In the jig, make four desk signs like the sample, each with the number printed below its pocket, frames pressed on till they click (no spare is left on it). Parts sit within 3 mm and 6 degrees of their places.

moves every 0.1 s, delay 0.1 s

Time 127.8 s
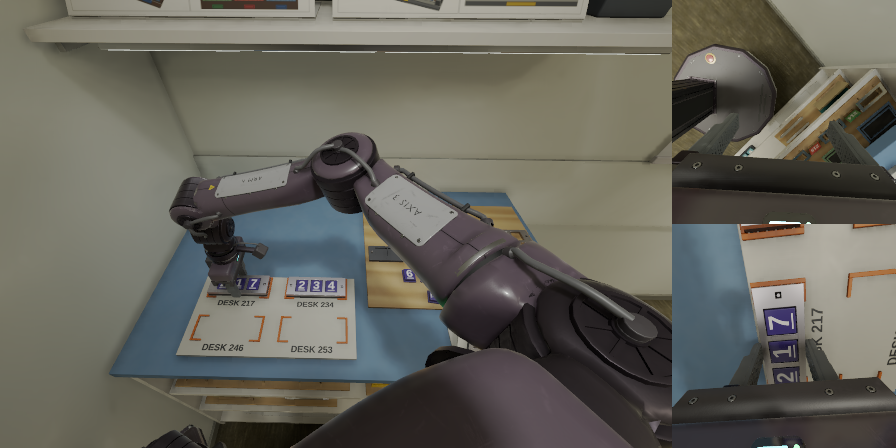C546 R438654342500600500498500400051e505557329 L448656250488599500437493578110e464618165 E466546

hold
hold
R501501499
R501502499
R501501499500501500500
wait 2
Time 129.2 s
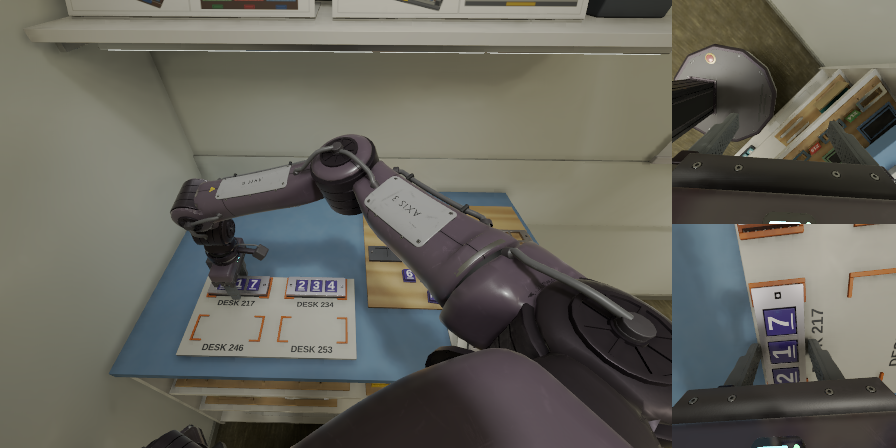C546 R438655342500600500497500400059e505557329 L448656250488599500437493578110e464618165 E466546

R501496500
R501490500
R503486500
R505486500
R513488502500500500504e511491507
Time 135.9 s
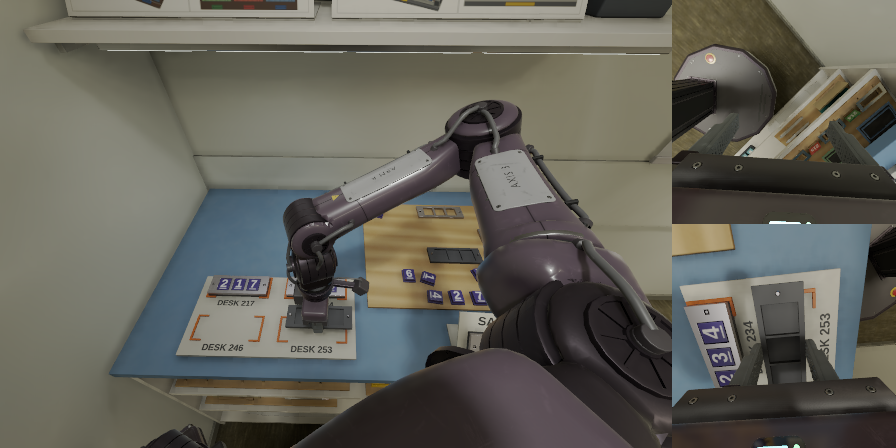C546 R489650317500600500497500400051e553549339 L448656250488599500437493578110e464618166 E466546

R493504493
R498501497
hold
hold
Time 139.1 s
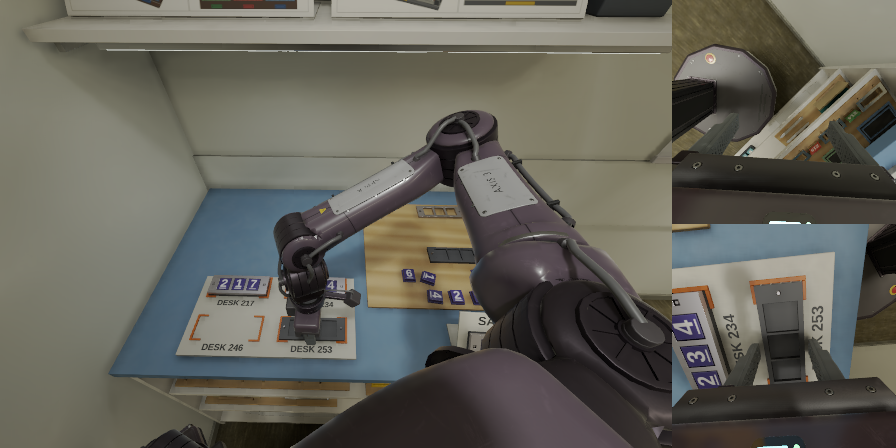C546 R486653314500600500498500400059e548553340 L448655250488599500437493578110e464618165 E466546

R516485507
R527488513e532489495
R539493519
R547496522
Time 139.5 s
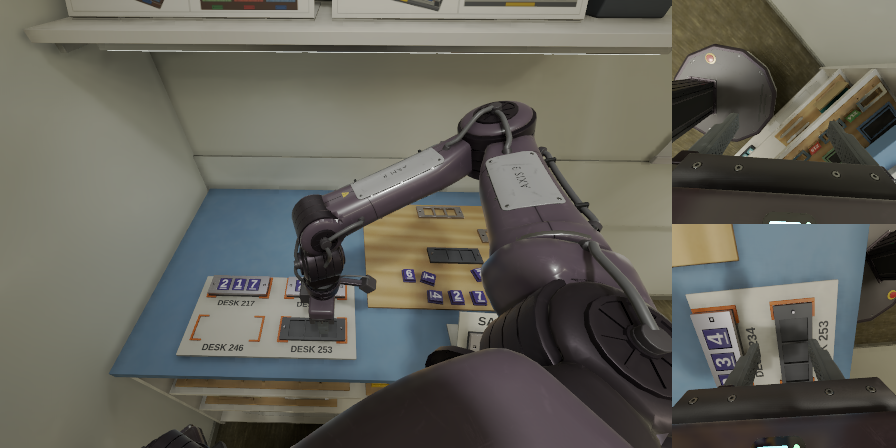C546 R495647319499600500498500400052e558550338 L448656250489599500437493578110e464618165 E466546

R552498521
R554499520
R555500517
R556500515
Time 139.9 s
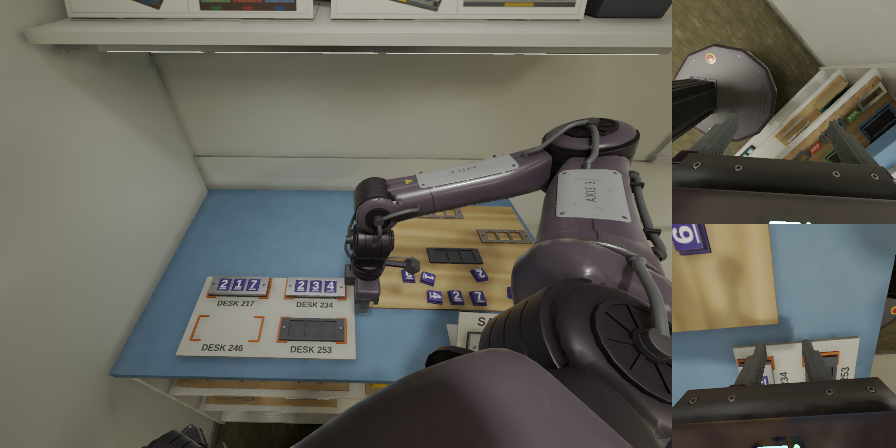C546 R518647329499600500498500400043e583551328 L448656250488599500438493578110e463618165 E466546

R557499512
R557499510
R557500507
R557500504
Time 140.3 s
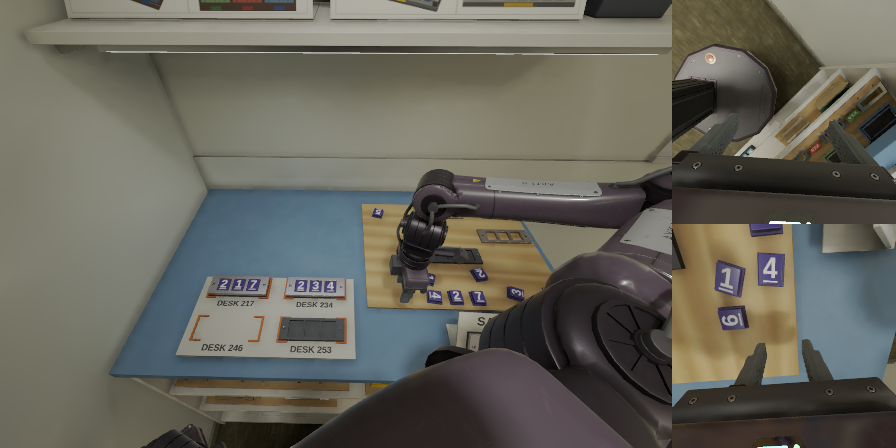C546 R544647335499600500498500400043e605555308 L447656251488599500438493578110e463618165 E466546

R556500502e521496457
R554501500e515486463
R546502499e510488471
R535503499501501499500
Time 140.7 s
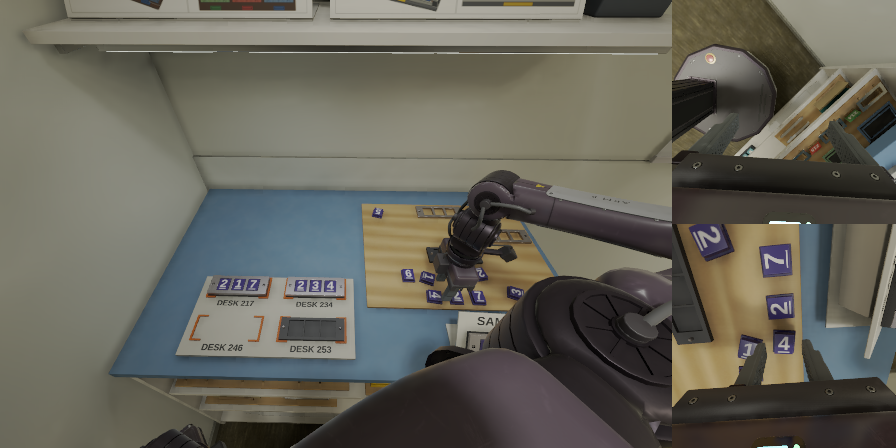C546 R568648336500600499498499400043e614554288 L447656251488599500437493578110e463618166 E466546

R522502498
R510501498
hold
R500499499
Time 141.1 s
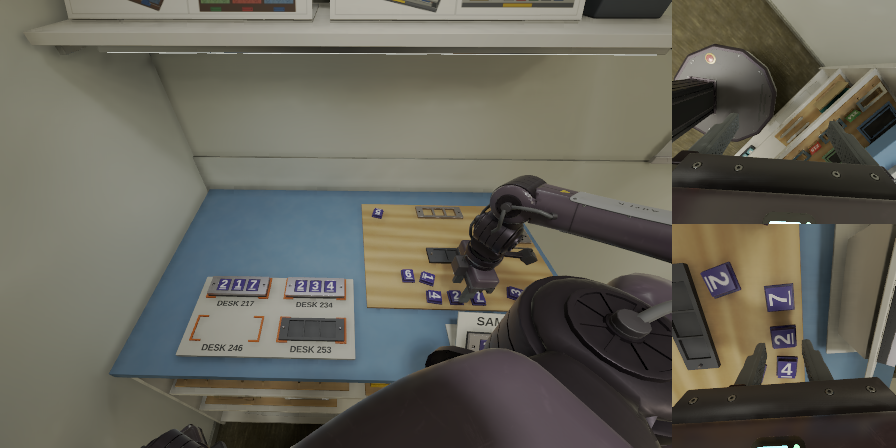C546 R576649335500600500497500400043e616552281 L447656251488599500437493578110e463618166 E466546

hold
hold
R500506499
R500513499500499500500
R500515499
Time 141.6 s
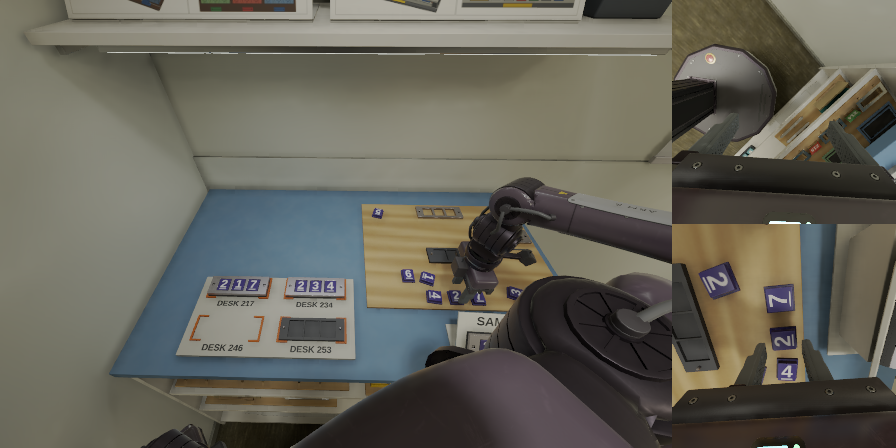C546 R577651335500600500497500400043e616552281 L447656251488599500437493578110e463618166 E466546

R500514499
R500509499
R499505499500500500460
R499502499500500500460
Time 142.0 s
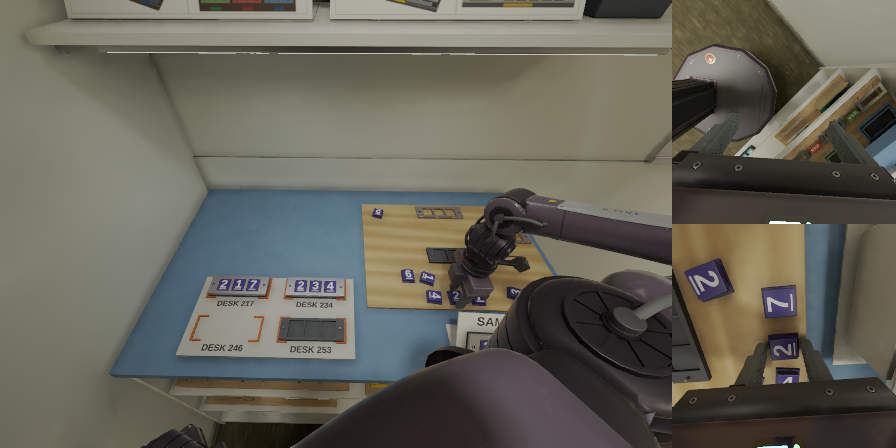C546 R577657335500600500498500400043e616552284 L447656251488599500438493578110e463618165 E466546

R500500499501500500460
R500499499
R500499499500500500467
hold
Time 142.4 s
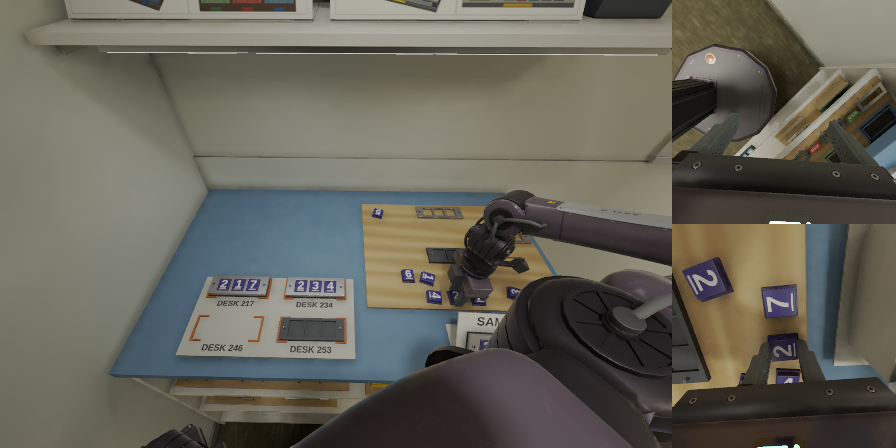C546 R576657335500600500498500400032e615552284 L447656251488599500437493578110e463618166 E466546

R500498499
R500492499
R499487499
R497484499
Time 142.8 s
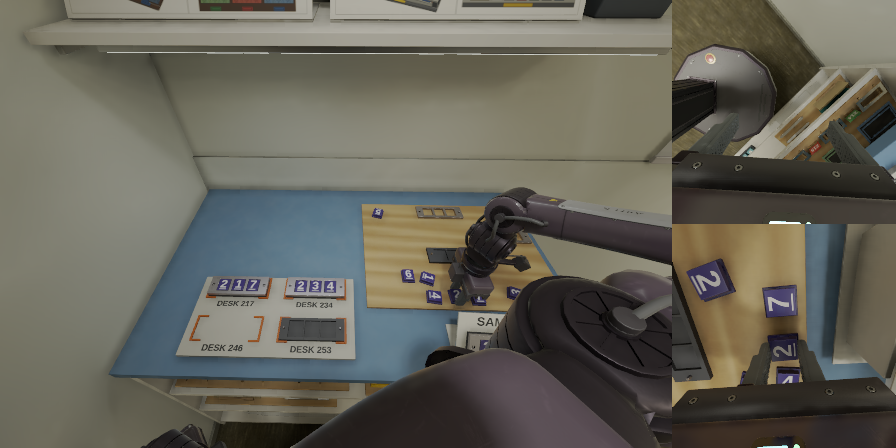C546 R577655336500600500498500400032e616552284 L447656251488599500438493578110e463618165 E466546

R493483499
R483485500e499505504
R471489501
R459493500
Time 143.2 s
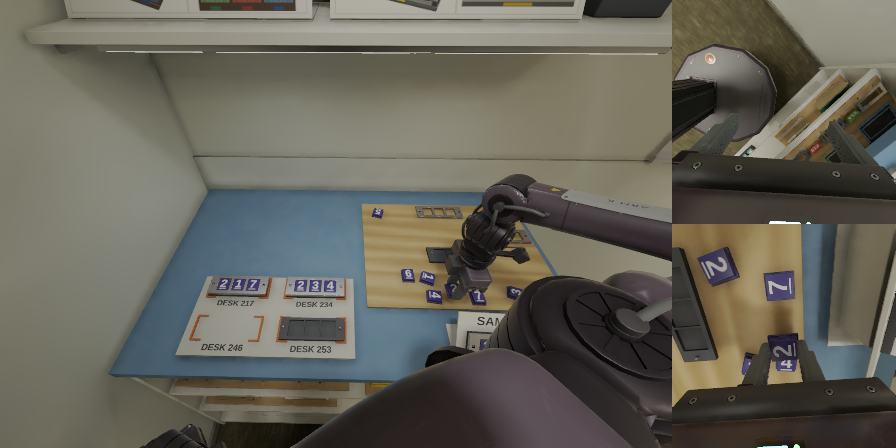C546 R571648336500600500497500400032e616552284 L447656251488599500438493578110e463618166 E466546

R450496497
R445498494
R444498491
R445499489
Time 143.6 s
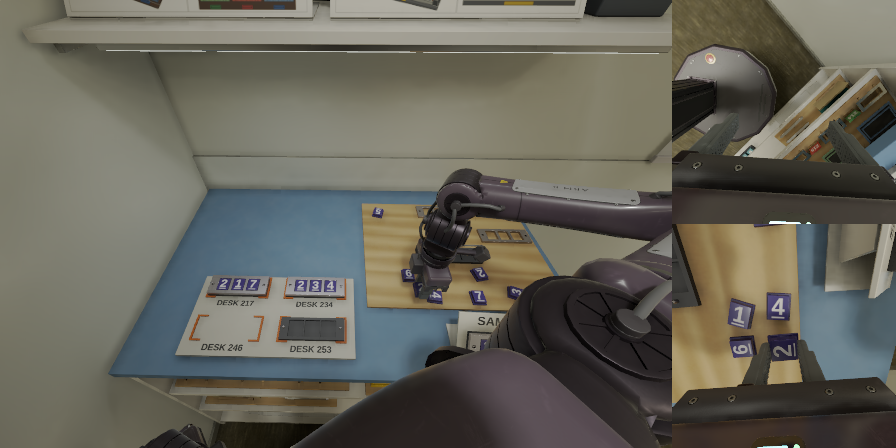C546 R549647334501600500498500400032e610553299 L447656251488599500437493578110e463618166 E466546

R445499487
R445499486
R446499486e457504541
R446499485e453502538
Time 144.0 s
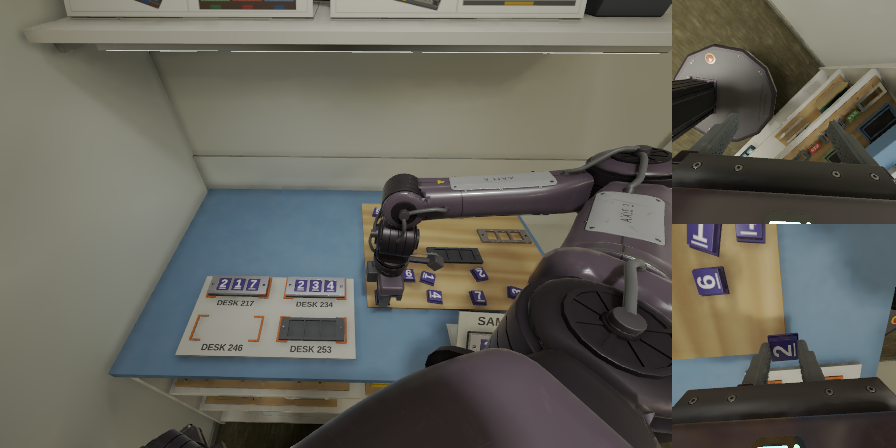C546 R524647329501600500498500400032e595555319 L447656251488599500437493578110e463618165 E466546

R446499484e448501534
R446499483e440492531
R446500482e437486525 Le502503503
R448500483e439493517
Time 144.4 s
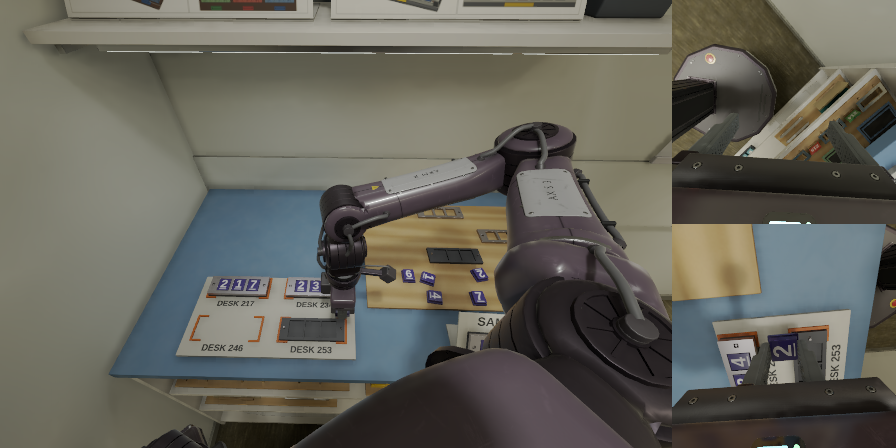C546 R500647322501600500498500400032e571555334 L448656250488599500438493578110e463617165 E466546

R450502482e441494510
R458504484500499501500e450493505
R468504488e462496501
R481503492e479501500
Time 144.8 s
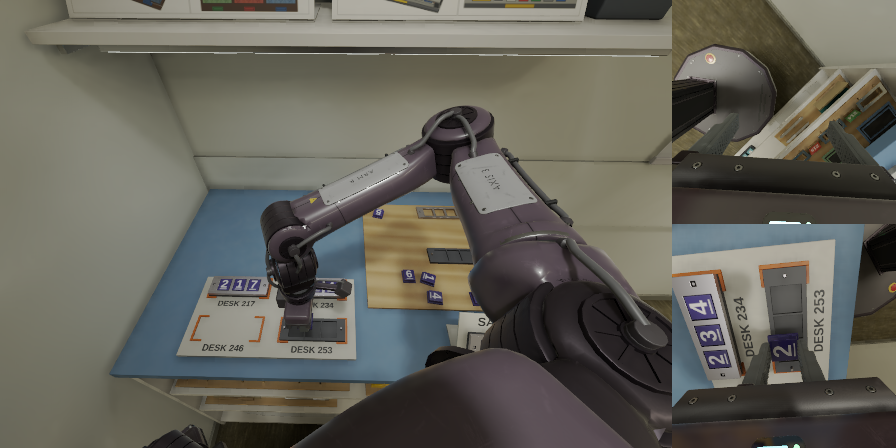C546 R481649316500600500498500400032e546551340 L448656250488599500438493578110e464618165 E466546

R492501497e489503499
R498500499
hold
hold
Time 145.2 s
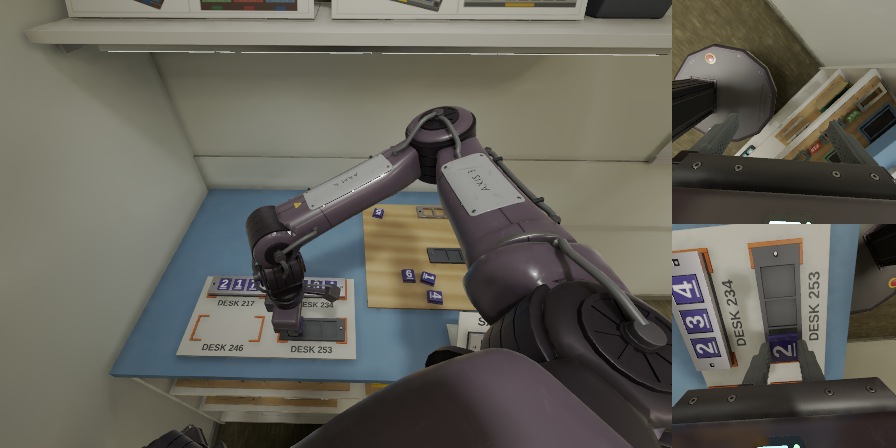C546 R477650314500600500498500400032e539552339 L448656250488599500437493578110e464618165 E466546

hold
R500505499
R501510499500501500500
R501510499
R500507499
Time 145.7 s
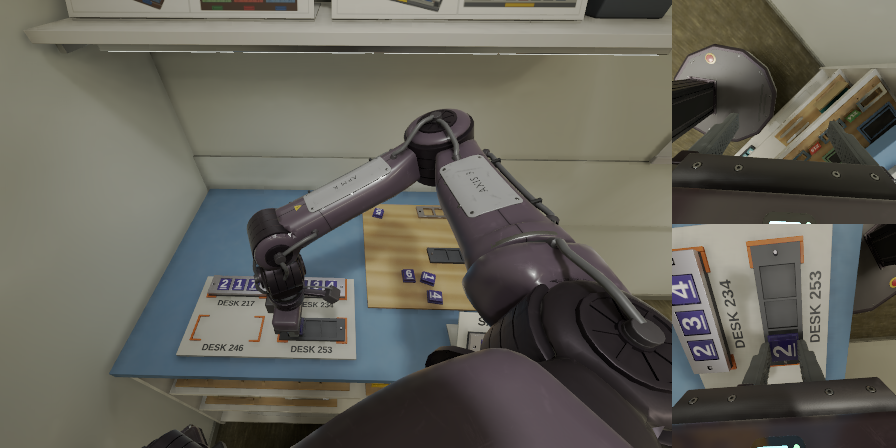C546 R477652315500600500498500400032e539553340 L448656250488599500437493578110e464618165 E466546

R500505499
R500504499
R500502499
hold
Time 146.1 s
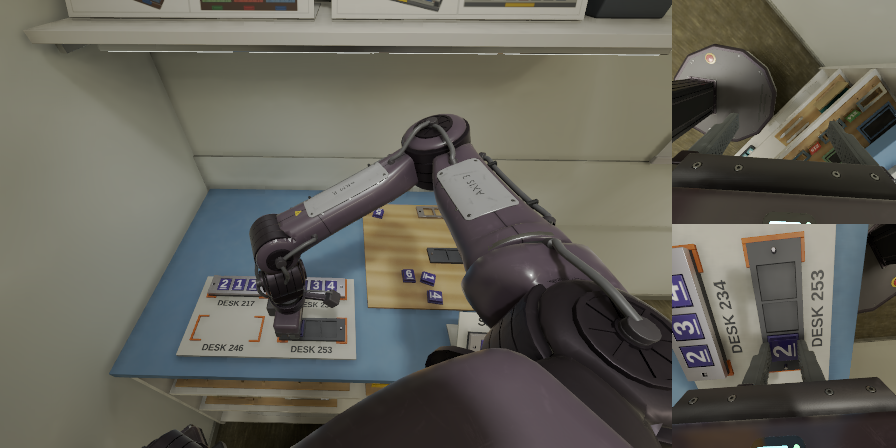C546 R477655314500600500497500400032e538555339 L448656250488599500437493578110e464618165 E466546

hold
R500500499500500500510
R500500499500500500508
hold
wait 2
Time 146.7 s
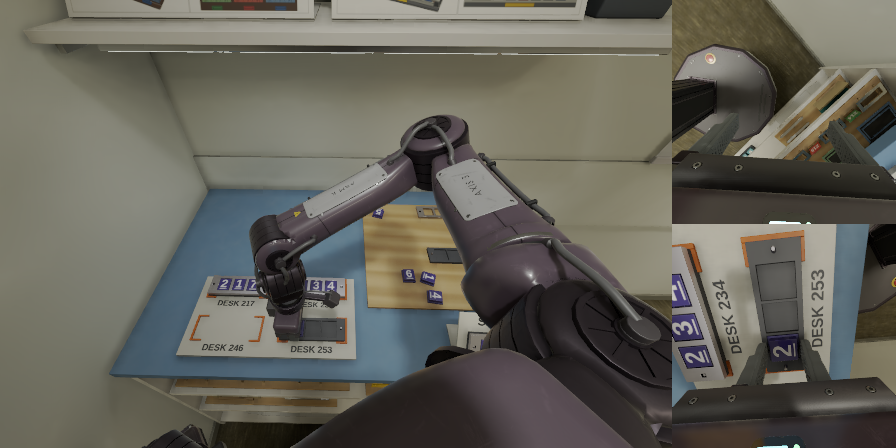C546 R477655314500600500497500400042e538555339 L448656250488599500437493578110e464618165 E466546

R501499499
R501495499
R500490500
R501487501500499500500
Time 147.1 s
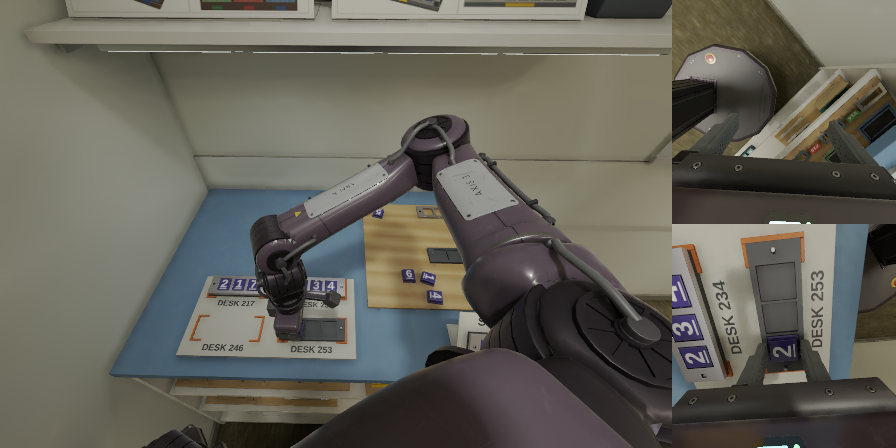C546 R477654314500600500498500400040e539555339 L448656250488599500437493578110e464618165 E466546

R503487502500497499500
R507488510500491499504
R513490521500482499500
R521493533500472499500
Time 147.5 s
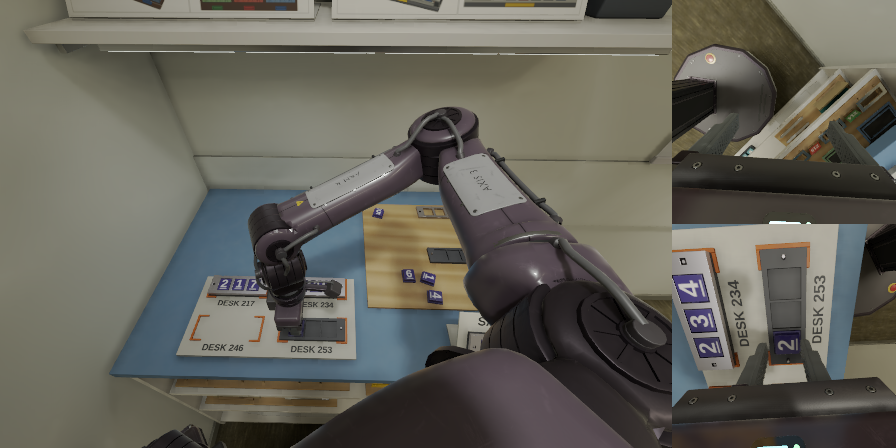C546 R478649317501600500504500400040e541552340 L448656250488599500437493578110e464618165 E466546

R528496544500464499500e530486498
R531498550501459498500
R532499552501456498500
R532499553501455498500
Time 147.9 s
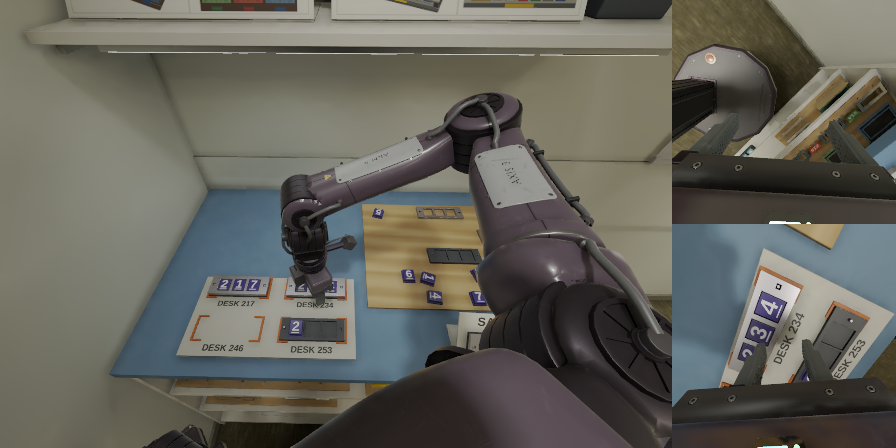C546 R489647335502600501553500415044e553546339 L448656250488599500437493578110e463618165 E466546

R532499553502454499500
R532499553502454500500e518492494
R532499554503455499500
R531498553503455500500
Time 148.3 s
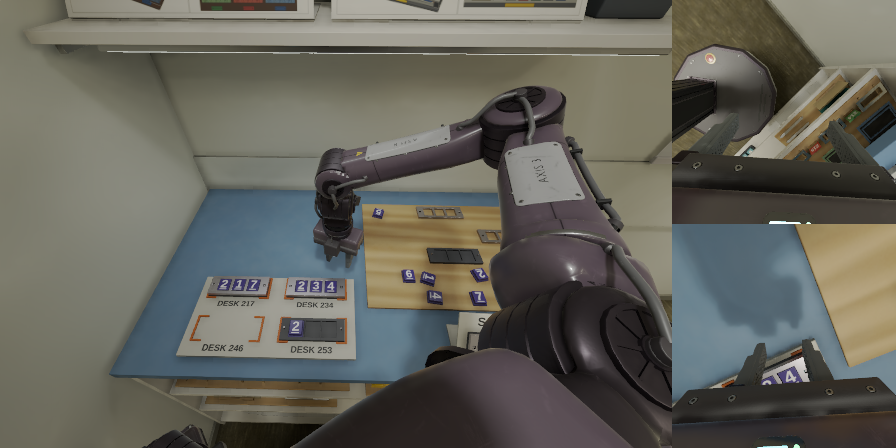C546 R504647359502600504595499469044e564543336 L448656250488599500438493578110e463618165 E466546

R531499552502455500500
R531499552503455500500
R530498551503456500500e502505500
R529499550503456501500e497515503
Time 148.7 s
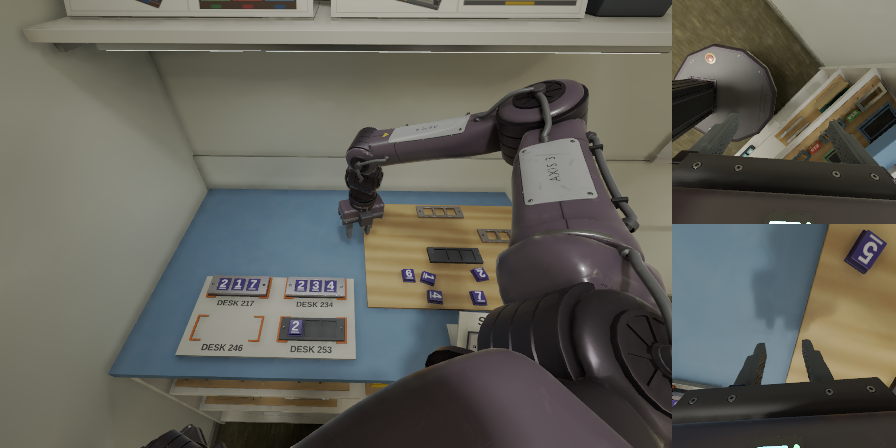C546 R517647383498600508593499536044e568542334 L448655250488599500437493578110e464618165 E466546

R529501550502457501500e489519506
R527502545502460501500e480520508
R522502537502467501500e473520508
R516502526501477501500e470518508
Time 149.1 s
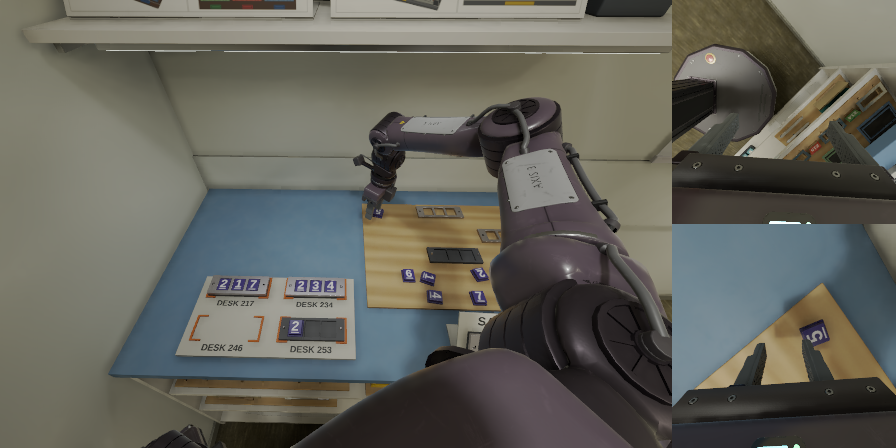C546 R530648405491599507553499585044e563549336 L448656250488599500438493578110e463618165 E466546

R508500513501487500500e479512504
R503499505501494500500e488507502
R502498501501498500500e494505501
hold
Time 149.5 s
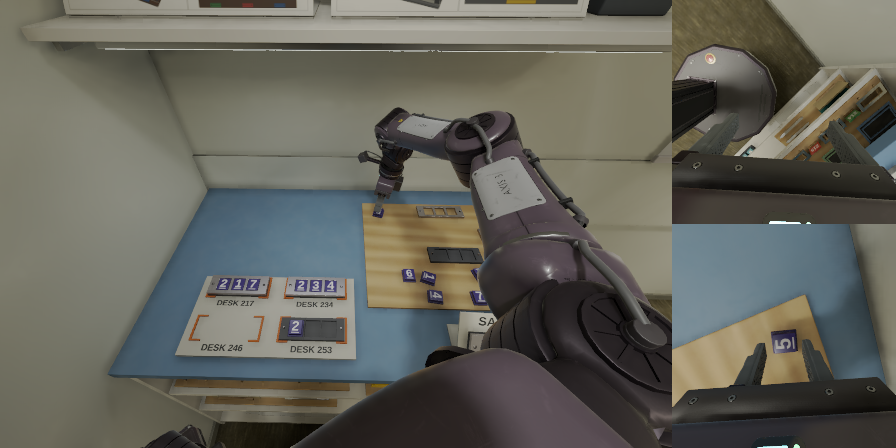C546 R535648413489599505532499595044e555554338 L448655250488599500438493578110e464618165 E466546

hold
hold
hold
hold
R499498497
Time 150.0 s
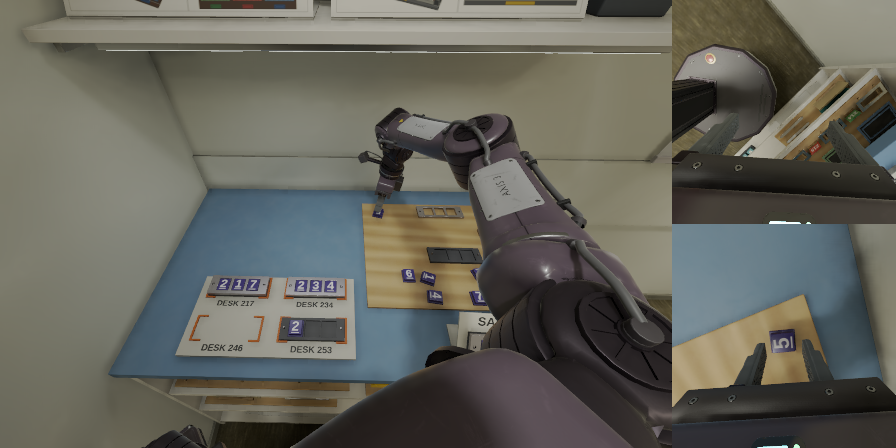C546 R535649413489599505531499595044e555554338 L448656250488599500438493578110e464618165 E466546

hold
R500498497
hold
hold
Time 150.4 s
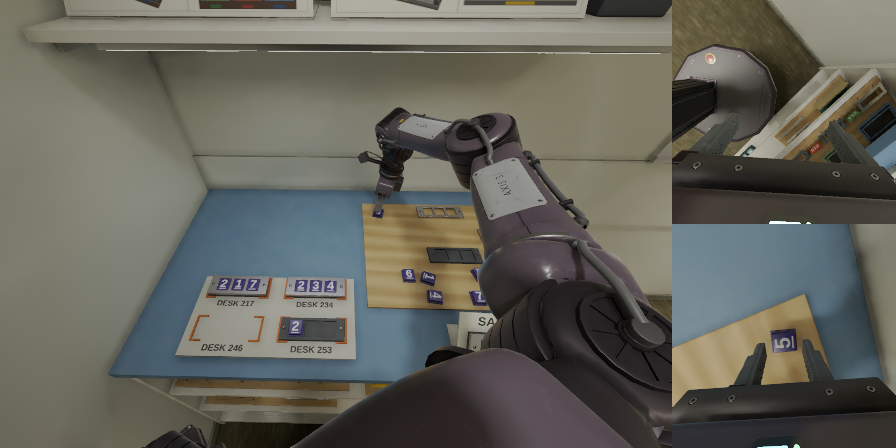C546 R535648413489599505531498595044e556554338 L448656250488599500437493578110e464618165 E466546

R500506498
R500513498500499500500
R500514498
R500513498
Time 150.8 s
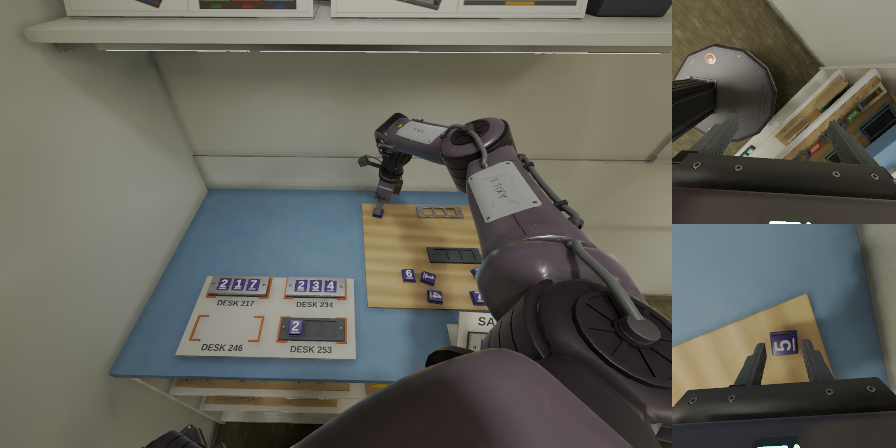C546 R535652413489599505530499595044e555556338 L448656250488599500437493578110e464618165 E466546

R500509498
R500505498501500500460
R500501498501500500460
R500499498500500500460
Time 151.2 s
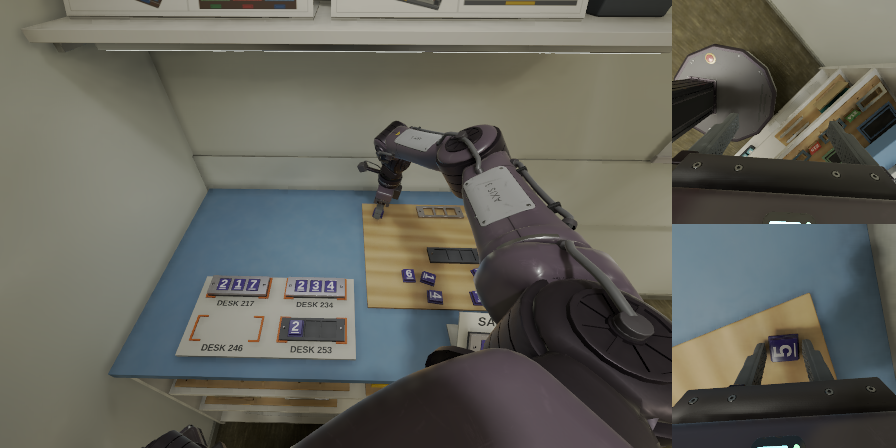C546 R535656413489599506530498595044e554559338 L448656250488599500437493578110e464618165 E466546

R500499498500500500460
R500499498500500500490
R500499498500500500490
R500498498500500500490
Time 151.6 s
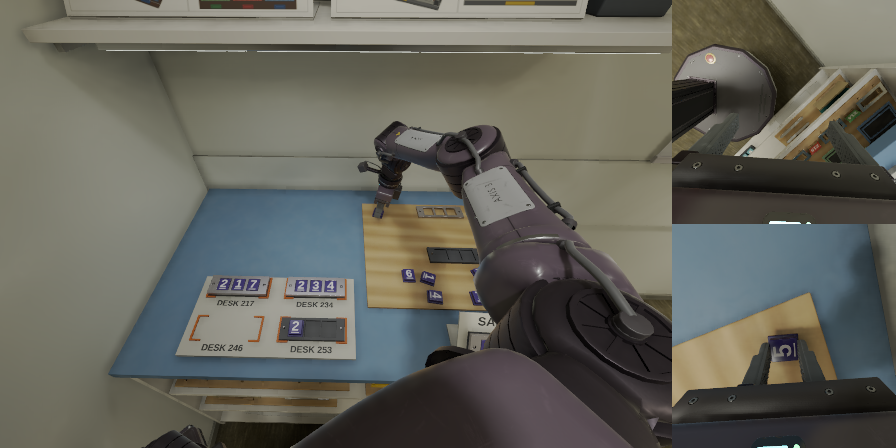C546 R535656413489599505531498595032e554559338 L448656250488599500438493578110e464618165 E466546

R499493498
R499486498
R499482496500502500500
R497482492500505500500
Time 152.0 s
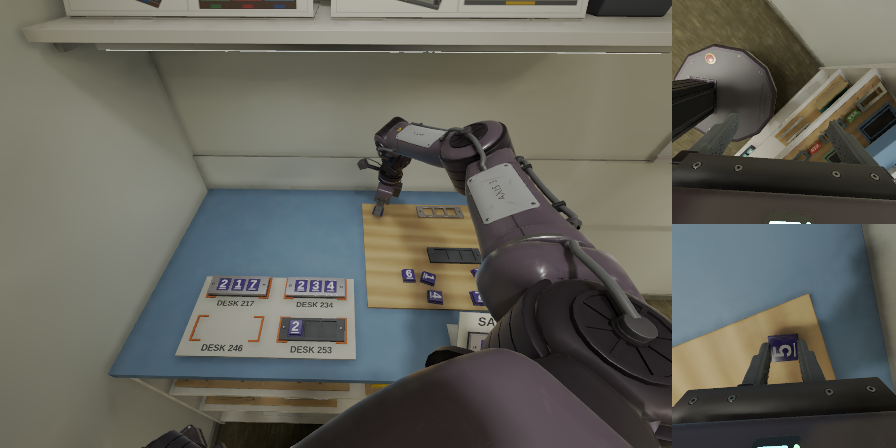C546 R535653413489599505531498595032e555557338 L448656250488599500437493578110e464618165 E466546

R492486482500514500500
R487489471500523500500
R481491460500532500500
R476494452500539500500
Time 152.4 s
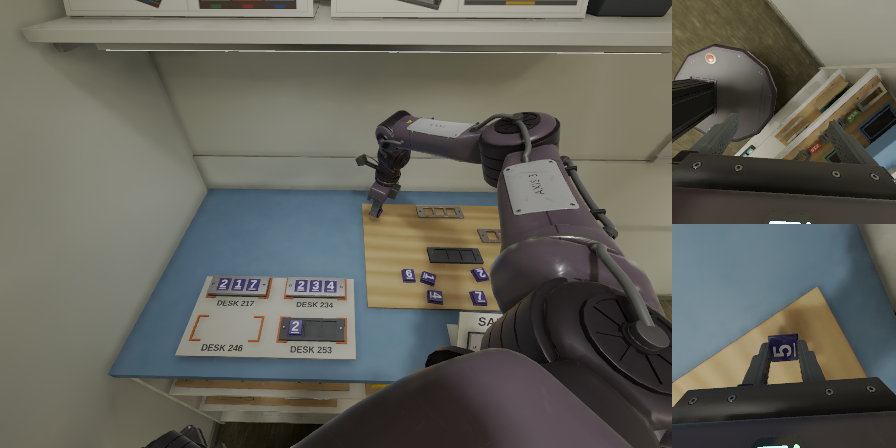C546 R530647404491599508555498583032e566552336 L448656250488599500438493578110e464618165 E466546

R473497447499543500500
R473499446499544500500e510502496
R473500445499545500500e501501500
R474499445499545500500e493502504
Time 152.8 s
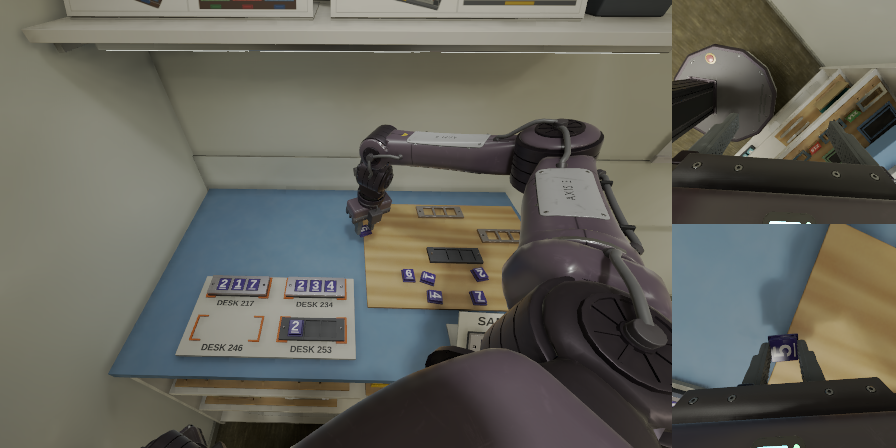C546 R519646381498599512595498532032e577553332 L448656250488599500437493578110e464618165 E466546

R474499446500545500500
R475500447500544500500
R475500447499543500500
R475499447499543500500
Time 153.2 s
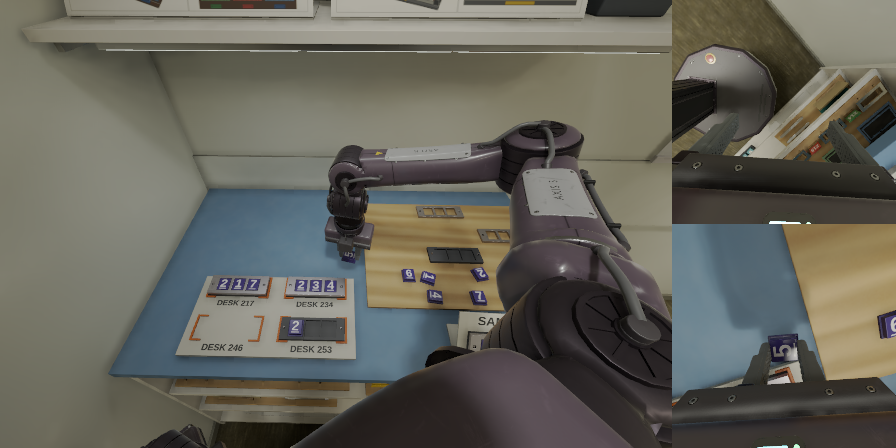C546 R508646358505599511594499466032e572554334 L448655250488599500437493578110e464618165 E466546

R474499447499543500500e467501510
R474500446499543500500e460489510 Le499500501
R474500446500544500500e456482509 Le501503502
R475501447500544499500e454481506 Le502503503
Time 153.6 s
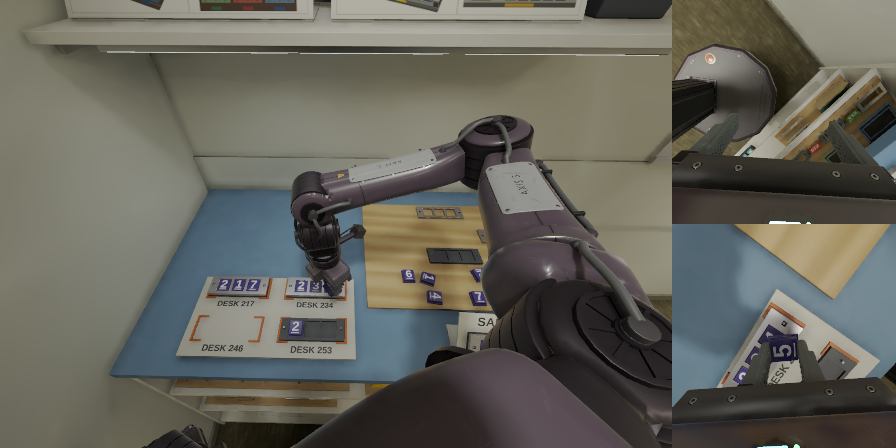C546 R496647334511599505554499416032e559554338 L448656250488599500438493578110e463617165 E466546

R478503453499538500500e459482502
R482505463499530500500e468489500
R488503475499521500500e479496499
R494502487500511500500e488500499
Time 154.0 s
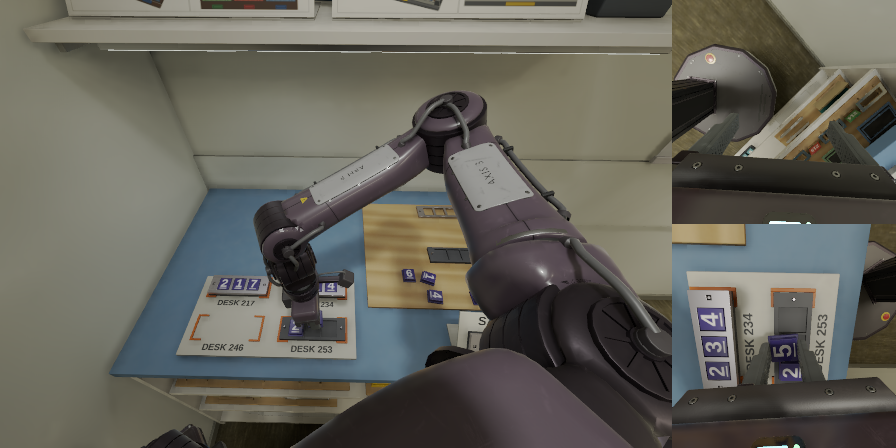C546 R488648316513599499504498400032e541547339 L448656250488599500438493578110e464618166 E466546

R498501495500505501500e495500499
R500500498
hold
hold
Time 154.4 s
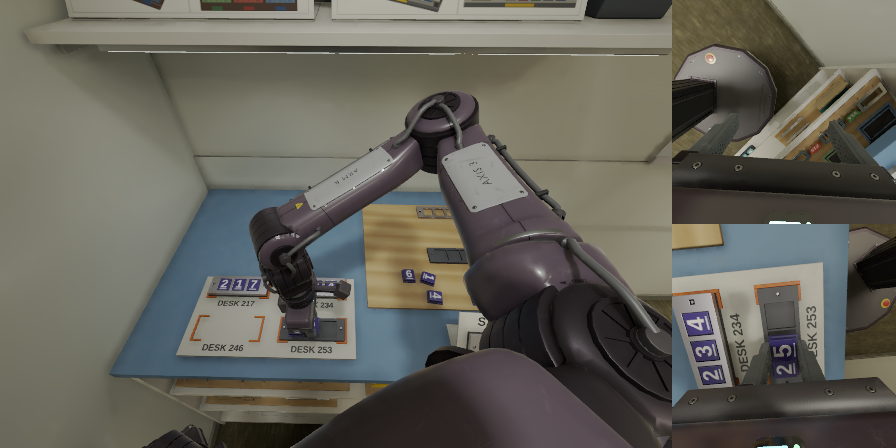C546 R486649314512599498497498400032e538547339 L448656250488599500437493578110e464618165 E466546

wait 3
R500500500
hold
hold
R501505500
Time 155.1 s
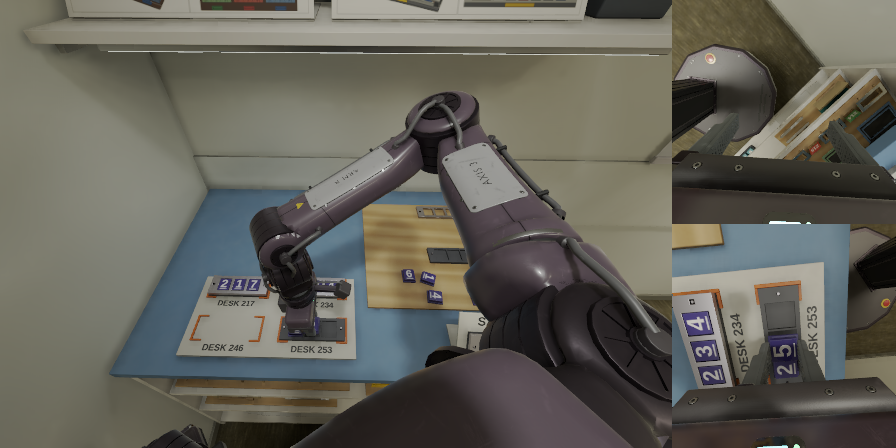C546 R486650314512599498497498400032e539547339 L448656250488599500437493578110e464618165 E466546

R501510500500499499500
R501509500
R500506500501500500500
R501506499
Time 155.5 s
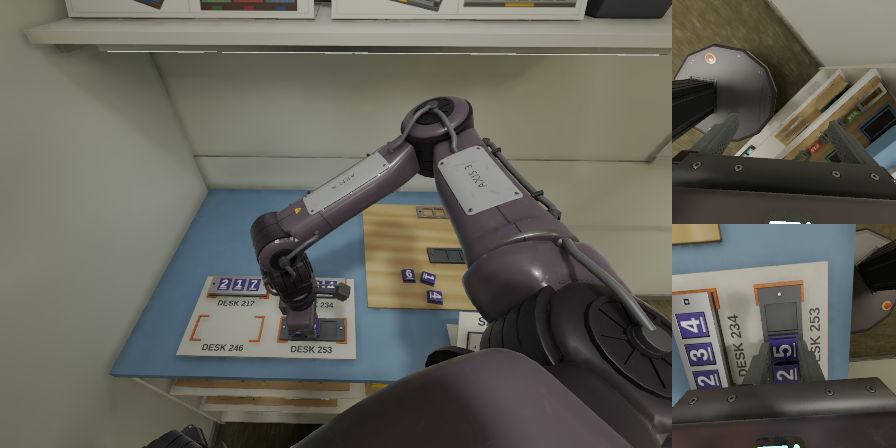C546 R487653314513599498498498400032e537549339 L448656250488599500437493578110e464618165 E466546

R501505498
hold
hold
R500500500500500500510
R500500500500500500508
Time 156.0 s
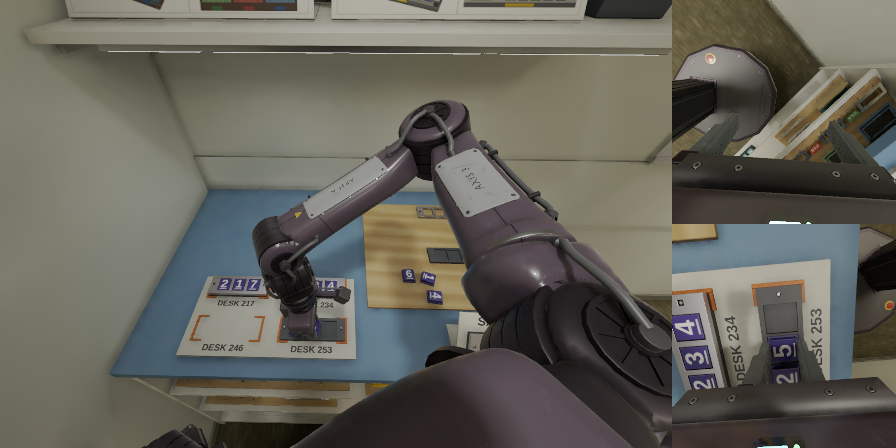C546 R487655314513599498498498400032e537550339 L448656250488599500438493578110e464618165 E466546

hold
hold
hold
R500494499
